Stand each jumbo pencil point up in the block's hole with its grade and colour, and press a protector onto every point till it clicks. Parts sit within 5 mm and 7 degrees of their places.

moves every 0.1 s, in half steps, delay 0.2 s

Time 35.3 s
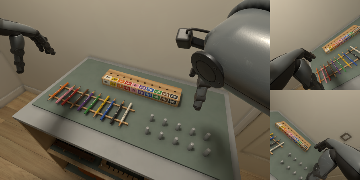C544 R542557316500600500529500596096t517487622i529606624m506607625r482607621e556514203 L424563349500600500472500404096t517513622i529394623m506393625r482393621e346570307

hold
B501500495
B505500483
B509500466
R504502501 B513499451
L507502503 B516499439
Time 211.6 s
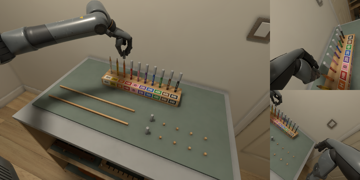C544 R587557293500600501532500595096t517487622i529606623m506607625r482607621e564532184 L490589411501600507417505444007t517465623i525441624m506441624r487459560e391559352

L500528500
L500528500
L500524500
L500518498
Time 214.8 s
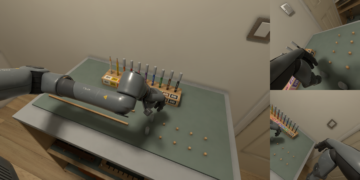C544 R587557293500600501532500595096t517487622i529606623m506607625r482607621e564532184 L525619346501600507417505444032t516477624i526429624m506429625r487459566e416584345

hold
L500506500t500494500i500504500m500505500
L500516500
L500528500t500494500i500504500m500505500
L500534500t500495500i500504500m500505500
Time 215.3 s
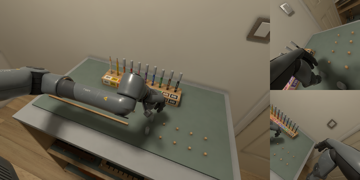C544 R587557293500600501532500595096t517487622i529606623m506607625r482607621e564532184 L525621346501600507417504444025t517473624i525431625m506432625r487459566e415584345

L500536500t500495500i500504500m500505500
L500534500t500495500i500505500m500505500
L500526500t500495500i500505500m500505500
L500516500t500495500i500505500m500505500
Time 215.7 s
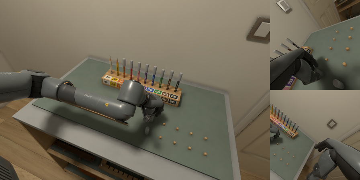C544 R587557293500600501532500595096t517487622i529606623m506607625r482607621e564532184 L525629346501600507417504444014t517468624i525436625m506438625r487459566e415587343

L500508500t500495500i500505500m500506500
Lt500499500i500505500m500500499
Lt501495498i500501499m500502499
Lt501491497i500502499m500503498r500500497
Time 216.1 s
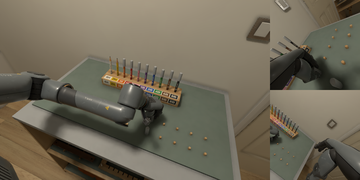C544 R587557293500600501532499595096t517487622i529606623m506607625r482607621e564532184 L525630346501600507417505444008t516466625i525441625m506442625r487459566e415588343

hold
L500500500i500503499m500504499r500500497
L500494500i500504499r500500497
L498484502r500500497
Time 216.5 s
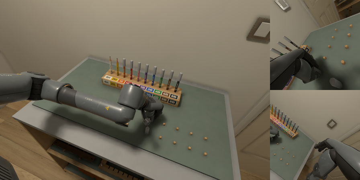C544 R587557293500600501532500595096t517487622i529606623m506607625r482607621e564532184 L525631346501600507417505444007t516464624i525440625m506442625r487459563e415588343

L492466511
L481452523m500504498r500500497e481472519
L466438540
L454428556
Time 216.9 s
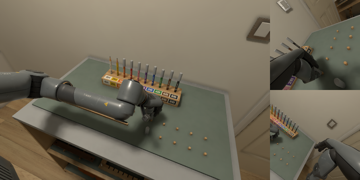C544 R587557293500600501532500595096t517487622i529606623m506607625r482607621e564532184 L523624348501600507417505444007t516464624i525440625m506442625r487459560e413584345

L444426569r500499499
L437428578
L434432581
L432438583
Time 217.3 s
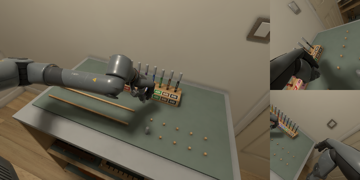C544 R587557294500600501532500595096t517487622i529606623m506607625r482607621e564532184 L512608363501600507417505444007t516464624i525440625m506442625r487459558e400574349

L431448588e436438502
L427454592
L426460594
L426464594
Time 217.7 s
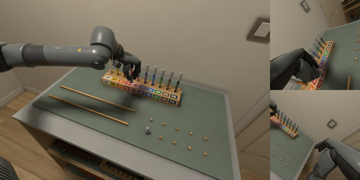C544 R587557293500600501532500595096t517487622i529606623m506607625r482607621e564532184 L496596382501600507417505444007t516464624i525440625m506442625r487458558e386561350

L431466594
L443472592
L464480582
L482488569
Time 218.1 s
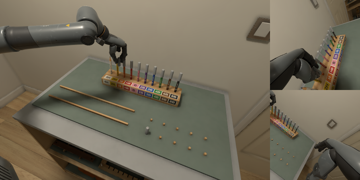C544 R587557293500600501532499595096t517487622i529606623m506607625r482607621e564532184 L481589403501600507417505444006t516464624i525440625m506442625r487458558e379553348

L497498547
L505500530
L504500514
hold
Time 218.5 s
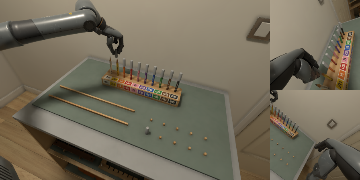C544 R587557294500600501532500595096t517487622i529606623m506607625r482607621e564532184 L479588414501600507417504444006t516464624i525440625m506442625r487458558e383554350

L500500498
hold
hold
L500506500
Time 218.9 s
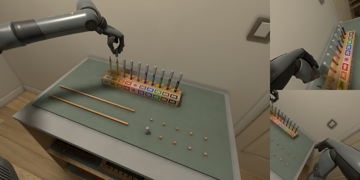C544 R587557293500600501532500595096t517487622i529606623m506607625r482607621e564532184 L479587414501600507417504444006t516464624i525440625m506442625r487458558e384554350

L500512500
L500518500
L500524500
L500528500
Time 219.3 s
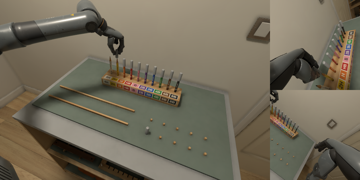C544 R587557293500600501532500595096t517487622i529606623m506607625r482607621e564532184 L480590414501600507417505444006t516464624i525440625m506442625r487458558e384555350

L500528500
L500522500
L500516500
L500508500
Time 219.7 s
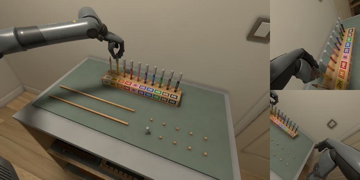C544 R587557294500600501532500595096t517487622i529606623m506607625r482607621e564532184 L480596415501600507417504444006t516464624i525440625m506442625r487458558e384557349

hold
L500500498
hold
hold
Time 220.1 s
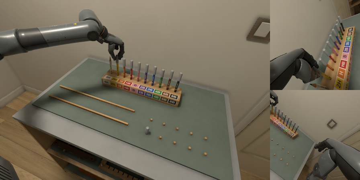C544 R587557294500600501532500595096t517487622i529606623m506607625r482607621e564532184 L480597414501600507417504444006t516464624i525440625m506442625r487458558e384557349

L500498500t501495499m500502499
L500496500t500498500i500501500m500501500
L500490500t500501500i500499500m500499500
L500482500t500501500i500498500m500499500
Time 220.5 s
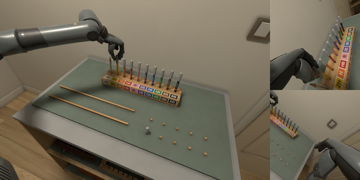C544 R587557294500600501532500595096t517487622i529606623m506607625r482607621e564532184 L480596414501600507417504444007t517465624i525440625m506442625r487458558e383557349

L499470492t500502500i500498500m500498500
L499462480t500502500i500497500m500497500
L501464457t500506500i501495500m500494500r500500501
L506472434t500510500i501490500m500489500r500501505
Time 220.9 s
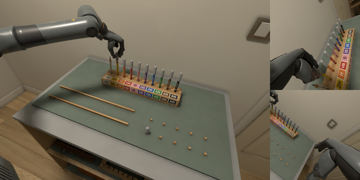C544 R587557294500600501532500595096t517487622i529606623m506607625r482607621e564532184 L480591412501600507417505444012t516467624i525437625m506440625r487458558e382555349

L513492413i501492500e476480490
L523510399i500496500r500501506
L536524395r500500504
L549532397r500500503
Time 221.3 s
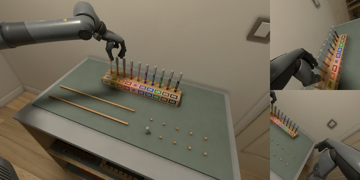C544 R587557293500600501532500595096t517487622i529606623m506607625r482607621e564532184 L483588394501600508417505444031t516476624i526429625m506429625r487460563e377551347

L555538400
L558540402r500500501
L558540402
L556538402
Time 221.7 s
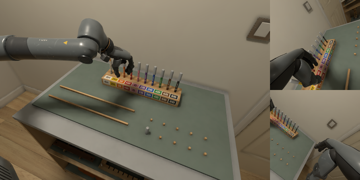C544 R587557294500600500532500595096t517487622i529606623m506607625r482607621e564532184 L494596372501600507417505444031t516477624i526429625m506429625r487460566e383561348

L556540404
L556546404
L554550407
L551552411e567550488
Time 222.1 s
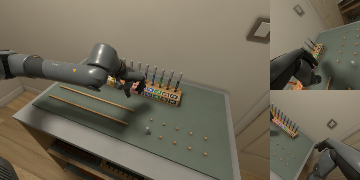C544 R587557293500600500532500595096t517487622i529606623m506607625r482607621e564532184 L507605351501600507417505444031t516477624i526429625m506429625r487460567e397574349

L546550420e561542487
L540546431e552536484
L527532453
L516520471
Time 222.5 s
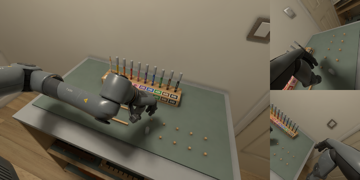C544 R587557293500600500532500595096t517487622i529606623m506607625r482607621e564532184 L517616333501600507417505444031t516477624i526429625m506429625r487460567e411583346

L506510487
hold
hold
hold
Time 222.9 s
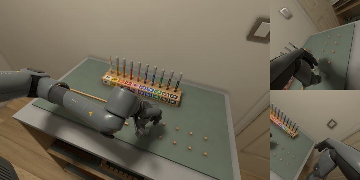C544 R587557293500600501532500595096t517487622i529606623m506607625r482607621e564532184 L519619329501600507417505444031t516477624i526429625m506429625r487460567e414586344

L500506500t500493500i499506500m500506500
L500516500
L500528500t500493500i499506500m500506500
L500536500t500493499i499506499m500506499
L500538500t500494500i499506500m500506500
